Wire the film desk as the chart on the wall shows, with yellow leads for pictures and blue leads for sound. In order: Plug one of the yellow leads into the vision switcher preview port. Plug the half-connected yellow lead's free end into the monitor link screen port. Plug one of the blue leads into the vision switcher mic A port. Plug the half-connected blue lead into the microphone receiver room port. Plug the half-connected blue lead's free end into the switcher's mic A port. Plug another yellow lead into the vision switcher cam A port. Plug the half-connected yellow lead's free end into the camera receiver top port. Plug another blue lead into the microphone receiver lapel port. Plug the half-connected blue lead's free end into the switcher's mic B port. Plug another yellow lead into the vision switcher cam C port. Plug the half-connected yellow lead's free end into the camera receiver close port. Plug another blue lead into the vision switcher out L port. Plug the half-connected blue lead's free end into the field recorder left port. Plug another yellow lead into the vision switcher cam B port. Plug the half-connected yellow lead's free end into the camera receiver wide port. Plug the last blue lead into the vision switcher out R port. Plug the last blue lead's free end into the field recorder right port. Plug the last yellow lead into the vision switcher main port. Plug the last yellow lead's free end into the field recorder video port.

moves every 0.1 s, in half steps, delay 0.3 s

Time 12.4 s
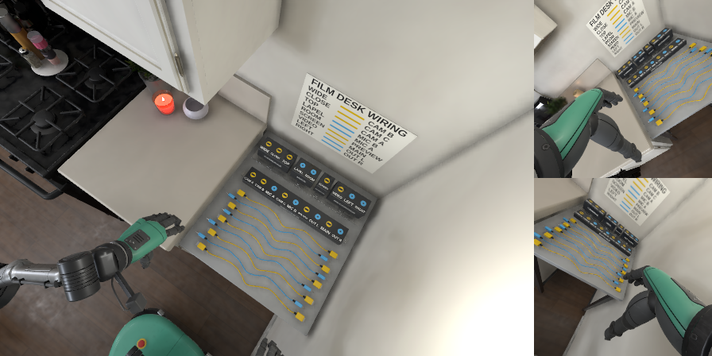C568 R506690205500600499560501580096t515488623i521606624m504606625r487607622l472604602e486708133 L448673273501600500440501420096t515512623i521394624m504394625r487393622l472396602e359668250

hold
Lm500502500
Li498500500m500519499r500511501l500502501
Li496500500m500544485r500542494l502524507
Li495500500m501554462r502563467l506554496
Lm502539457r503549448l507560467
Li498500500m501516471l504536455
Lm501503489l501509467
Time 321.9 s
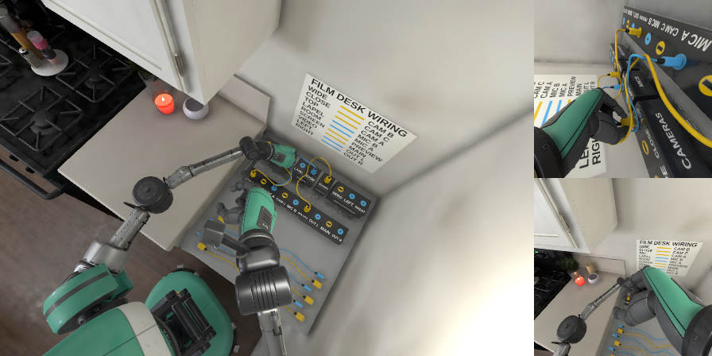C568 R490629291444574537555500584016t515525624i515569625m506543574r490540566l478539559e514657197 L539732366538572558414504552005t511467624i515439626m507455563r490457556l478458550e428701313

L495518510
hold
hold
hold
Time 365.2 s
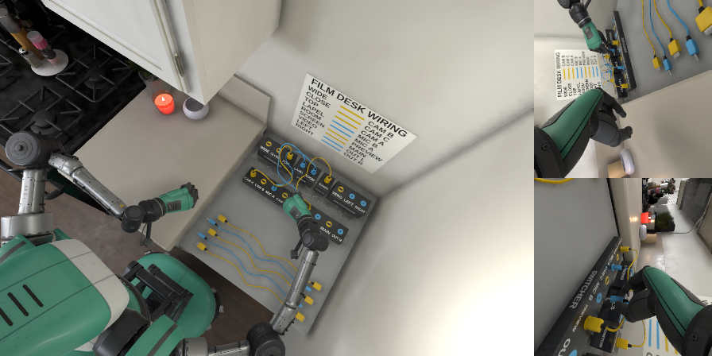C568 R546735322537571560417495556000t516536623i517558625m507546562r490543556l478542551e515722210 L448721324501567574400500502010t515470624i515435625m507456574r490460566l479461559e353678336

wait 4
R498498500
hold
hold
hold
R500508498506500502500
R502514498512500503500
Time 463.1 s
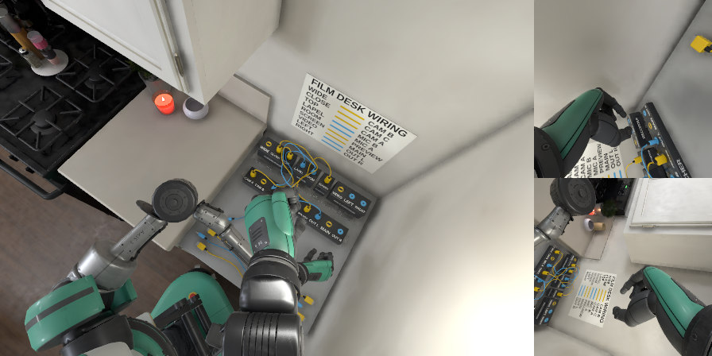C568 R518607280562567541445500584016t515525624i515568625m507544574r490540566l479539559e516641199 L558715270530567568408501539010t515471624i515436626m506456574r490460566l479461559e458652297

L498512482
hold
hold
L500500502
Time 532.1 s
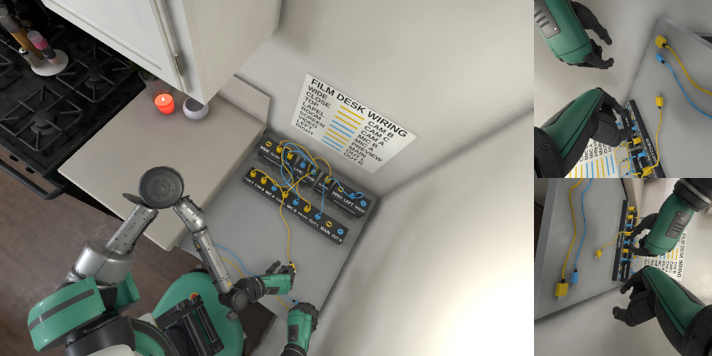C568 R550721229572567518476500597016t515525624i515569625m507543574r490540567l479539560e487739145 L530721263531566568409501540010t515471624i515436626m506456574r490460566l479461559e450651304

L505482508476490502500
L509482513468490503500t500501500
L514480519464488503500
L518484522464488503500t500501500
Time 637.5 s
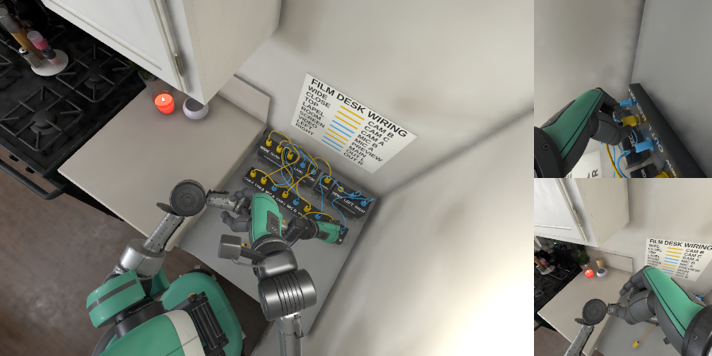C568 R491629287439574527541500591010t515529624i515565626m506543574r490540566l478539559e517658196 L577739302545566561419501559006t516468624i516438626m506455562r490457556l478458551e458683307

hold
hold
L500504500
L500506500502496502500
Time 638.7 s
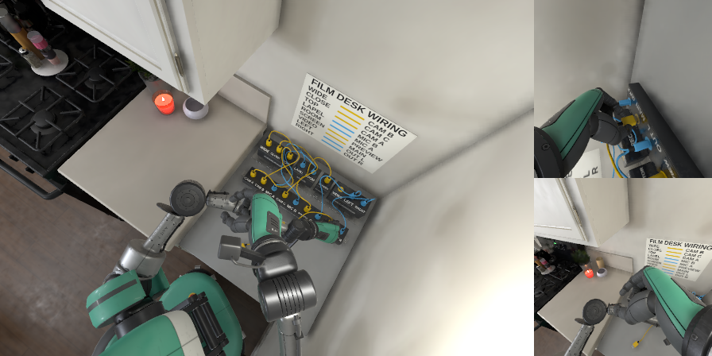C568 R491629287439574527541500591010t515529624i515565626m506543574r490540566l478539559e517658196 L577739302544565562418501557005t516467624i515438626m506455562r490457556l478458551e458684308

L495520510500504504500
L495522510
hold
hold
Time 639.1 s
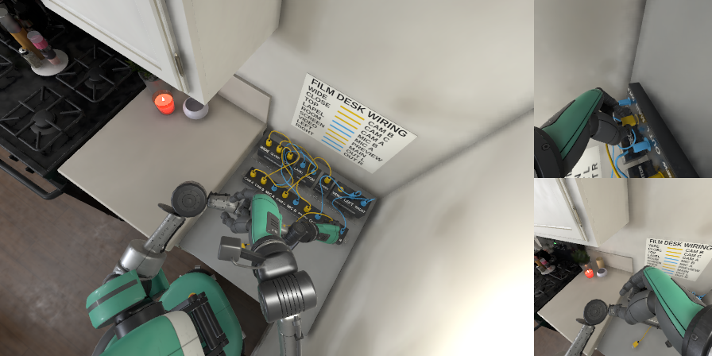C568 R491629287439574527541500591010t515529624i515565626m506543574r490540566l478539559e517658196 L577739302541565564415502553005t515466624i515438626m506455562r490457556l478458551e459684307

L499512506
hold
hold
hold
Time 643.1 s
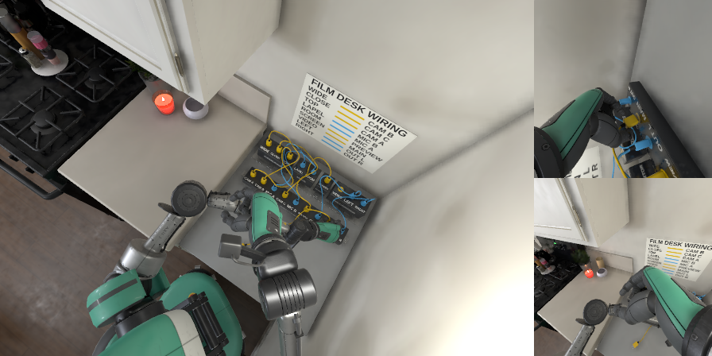C568 R491629287439574527541500591010t515529624i515565626m506543574r490540566l478539559e517658196 L577738302540566563416500554015t515474625i515432625m506456569r490460564l479460556e459683307

Lm500500502
Lm500500502
Ll501500501
Lm500500502
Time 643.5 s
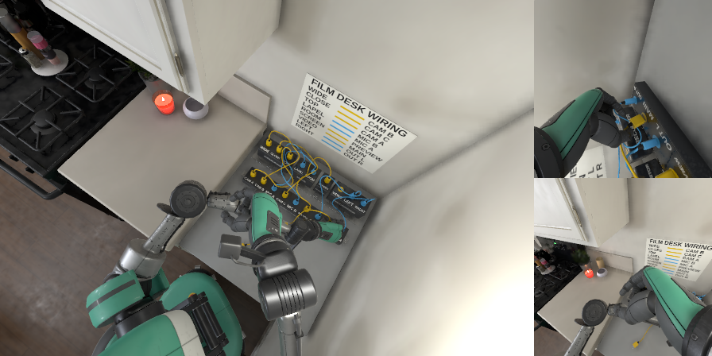C568 R491629287439574527541500591010t515529624i515565626m506543574r490540566l478539559e517658196 L577735302540566563416500554015t515474625i515432625m507456571r490460566l478460558e459681306

hold
L498500500
L494502503498502500500
L489504509
L491504507498502500500
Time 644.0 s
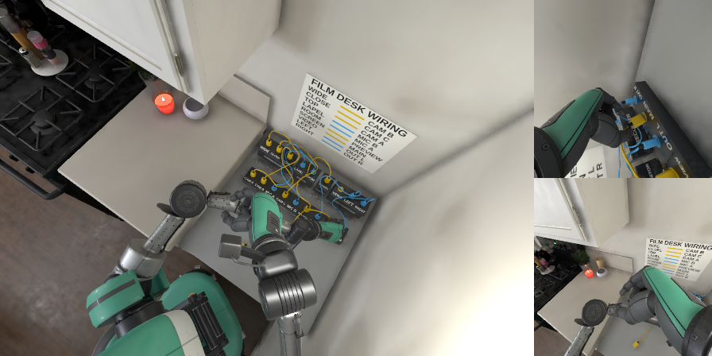C568 R491629287439574527541500591010t515529624i515565626m506543574r490540566l478539559e517658196 L577735302540566563416500554015t515474625i515432625m507456574r490460566l479461560e459681306

L496502502
hold
Lt500496500i500502500
Lt500494500i500504500
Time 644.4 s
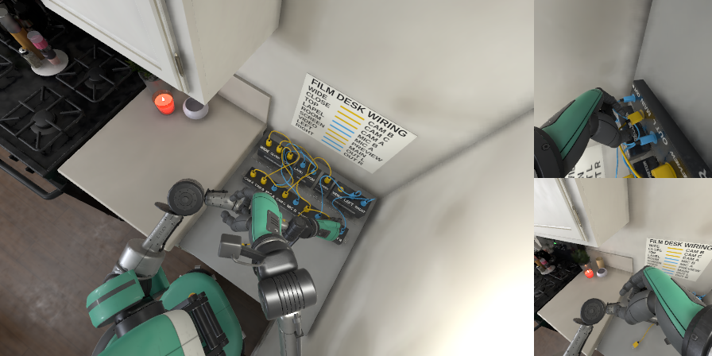C568 R491629287439574527541500591010t515529624i515565626m506543574r490540566l478539559e517658196 L576736303541567562416501555015t515474625i515432625m507456574r490460566l479461560e457681307

Lt500494500i500504500
Lt500495500i500505500
Lt499495500i500504500
Lt500495500i501505500
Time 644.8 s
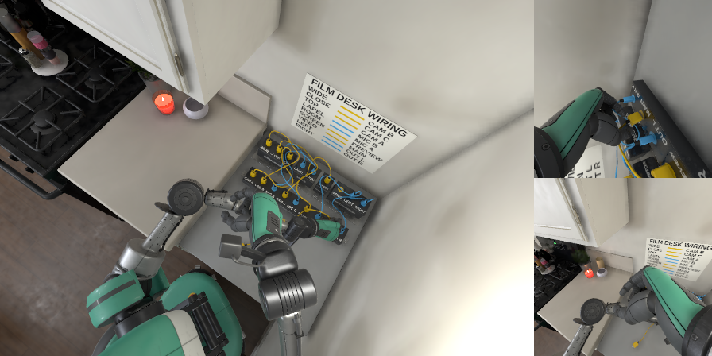C568 R492629287439574527541500591010t515529624i515565626m506543574r490540566l478539559e517658196 L576736303541567562416501555009t515470625i515435625m507456574r490460566l479461560e457681307

Lt500495500i501505500
Lt500494500i500501500
Lt500493500i500499500
Lt500492499
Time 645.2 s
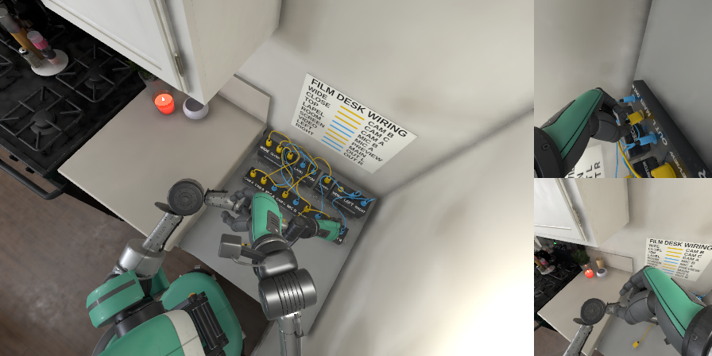C568 R491629287439574527541500591010t515529624i515565626m506543574r490540566l478539559e517658196 L576736303541567562416501555002t515464625i516439626m507456574r490460566l479461560e457681307

Lt501493499
Li500503499
Lt501494497i501509497m500500499r500500499l500500499
Lt502489495i502514496m500500497r500500497l500500497
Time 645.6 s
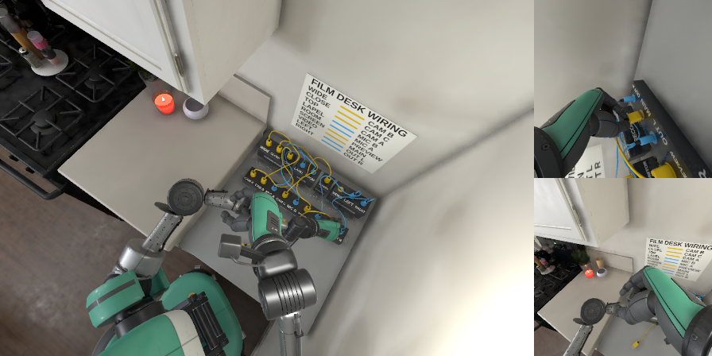C568 R491629287439574527541500591010t515529624i515565626m506543574r490540566l478539559e517658196 L576736303541567562416501555000t514459625i516439626m507456575r490460566l479461560e457681307

Lt501492496i501510497
Lt501494498i501508498m500500497r500500497l501500497
Lt501492497i501509497m500500497r500500497
L504502496t501493498i501508498m500500497r500500497l500500498
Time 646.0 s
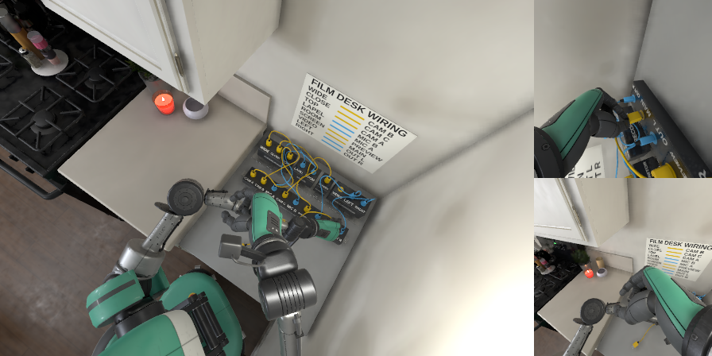C568 R492629287439574527541500591010t515529624i515565626m506543574r490540566l478539559e517658196 L576736303542567562416501555000t515457624i515439626m507456573r490460564l479460557e457681307

L511506493m500500497r500500497l500500498
L508510495i501508498m500500497r500499498l500499498
L500512500t502491497i502509497m500500497r500499498
L496516506t503490496i502511496m500500497r500499498l500499498
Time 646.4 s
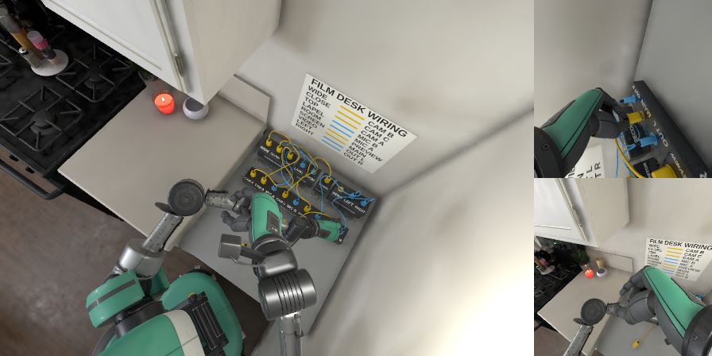C568 R491629287439574527541500591010t515529624i515565626m506543574r490540566l478539559e517658196 L576736303542567562416501555000t514457624i515440626m507456569r490460561l479460555e457681307

L495520508t503488496i502512496m500500497
L495526512t504488496i503514496r500499498
L495530512t504487495i503516494m500499498l500499499
L495532510i503517494r499499499
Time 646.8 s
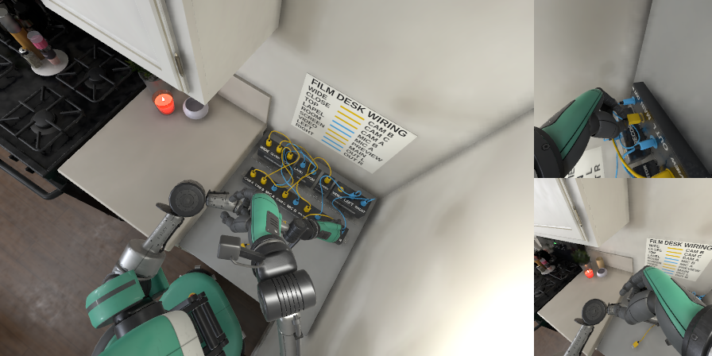C568 R491629287439574527541500591010t515529624i515565626m506543574r490540566l478539559e517658196 L577737302542566562417502555000t513456624i515439626m507456565r490459558l479459552e458682307

L497532508r499499499
hold
L497526510
hold
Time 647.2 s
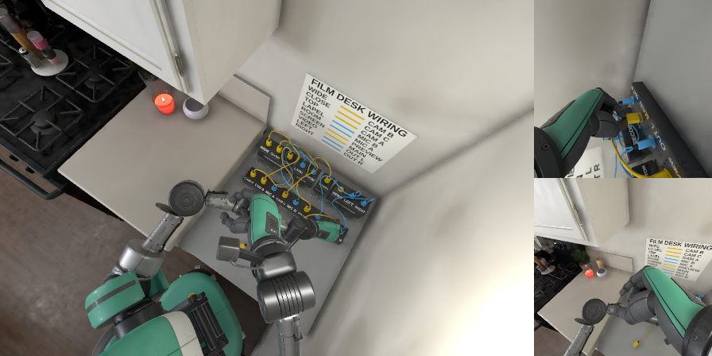C568 R491629287439574527541500591010t515529624i515565626m506543574r490540566l478539559e517658196 L577737302543566562417503556000t512453623i515437626m507455563r490458556l478458551e458683308

hold
hold
L493526509
L491526509
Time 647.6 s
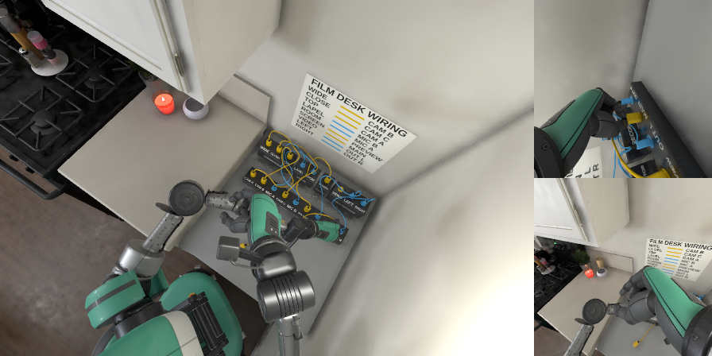C568 R491629287439574527541500591010t515529624i515565626m506543574r490540566l478539559e517658196 L576738303543566561417503556000t512454623i515438626m507455563r490458556l478458551e458684308

L489526509
L489526509
L491528507
hold
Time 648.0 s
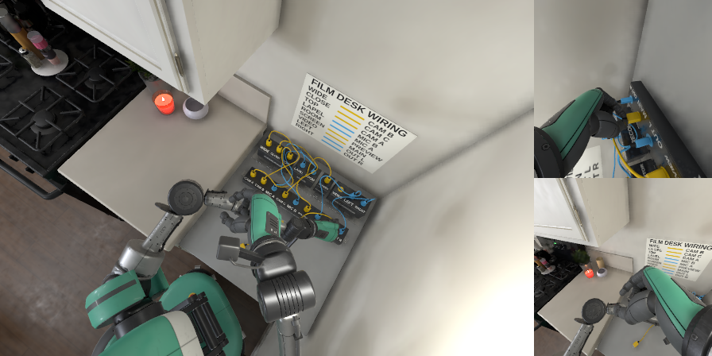C568 R491629287439574527541500591010t515529624i515565626m506543574r490540566l478539559e517658196 L576738303544566562417503555000t513454623i515437626m507455563r490458556l478458551e457684308

hold
L493528507
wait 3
L496518506
L498506504
L500498502
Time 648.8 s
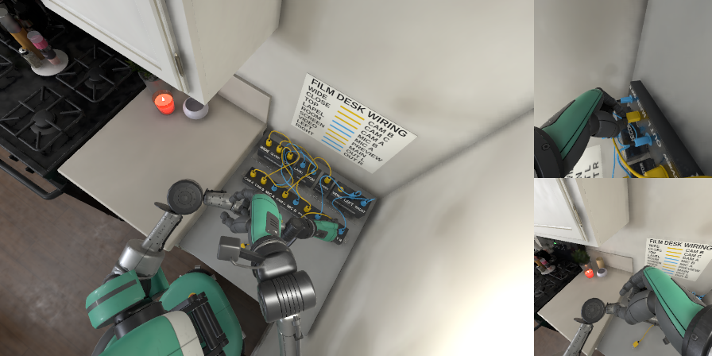C568 R491629287439574527541500591010t515529624i515565626m506543574r490540566l478539559e517658196 L575738303544566562417503555000t513452622i515436626m507455563r490458556l478458551e456684309

L500494500e505484492
hold
L498500502t502491496r500499500
Lt501498498i502513496m499500502r500500502l500501501
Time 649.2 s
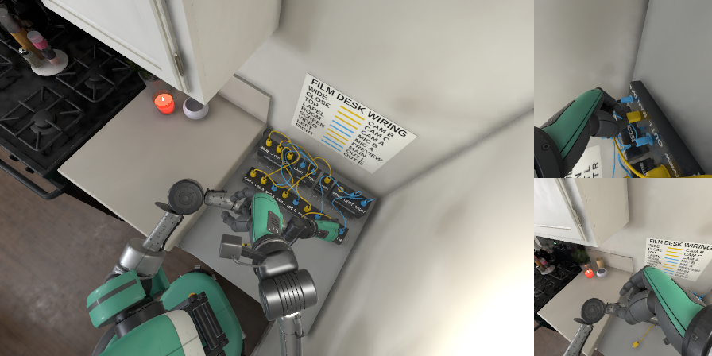C568 R492629287439574527541500591010t515529624i515565626m506543574r490540566l478539559e517658196 L576738303542567561417502555000t515453623i515436626m507455563r490458556l478458551e457683308

Lt500511501i501503498m499501507r500501504l501501502
Lt500520502i500496499r500501506l501502507
Lt500520502i500494500m500501508r500501504
Lt500512501i500494500
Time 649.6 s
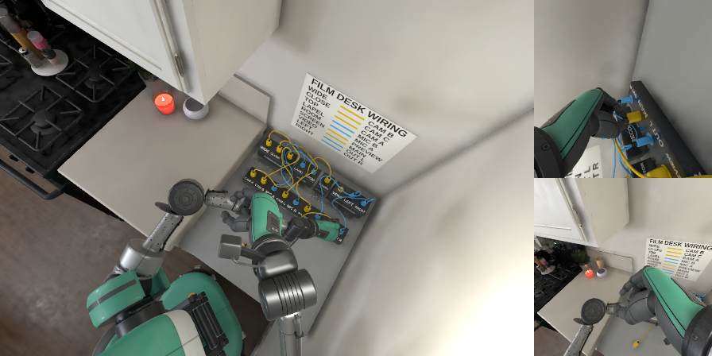C568 R491629287439574527541500591010t515529624i515565626m506543574r490540566l478539559e517658196 L576737303542567562417501555000t516454623i515437626m506455564r490458557l478459552e457682308

Lr500500502l500501502
Li499498500m500500502r500500502
L500500498r500500502l500500501
L493494489r500500502
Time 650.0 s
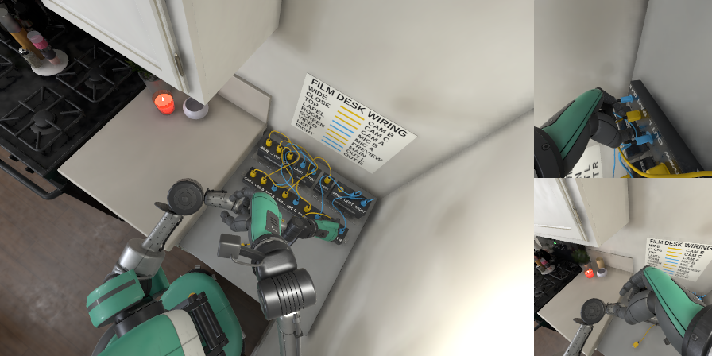C568 R491629287439574527541500591010t515529624i515565626m506543574r490540566l478539559e517658196 L575737303541567562416501555014t515474625i515432625m506456573r490459562l479460558e457682308

L486484479
L482476474i500501500r500501501
L482472472i500502500
L484472477502500502500
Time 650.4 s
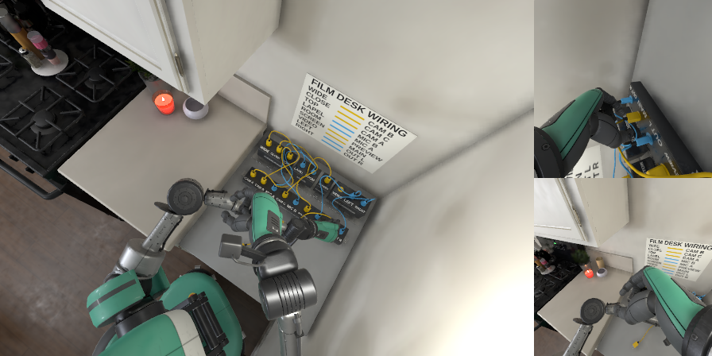C568 R492629287439574527541500591010t515529624i515565626m506543574r490540566l478539559e517658196 L574737302541567562416501555017t515475625i515430625m506457574r490459565l478461559e457682308

L488476481
hold
hold
L500500500
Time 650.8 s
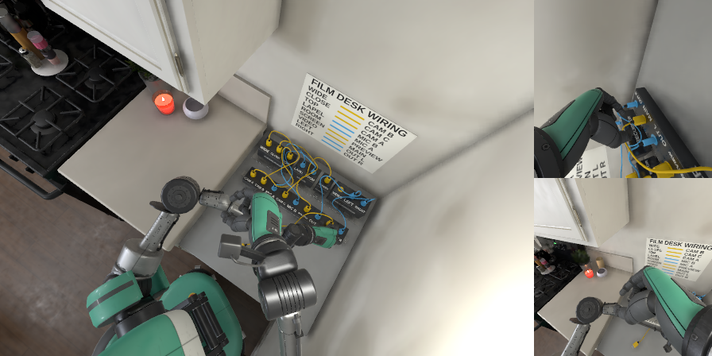C568 R491629287439574527541500591010t515529624i515565626m506543574r490540566l478539559e517658196 L571731297541567562416500555016t515475625i515431625m506457574r490460566l478461559e454678308

hold
hold
L492490499493502507500
L484482501489504515500
L474470500482506521500
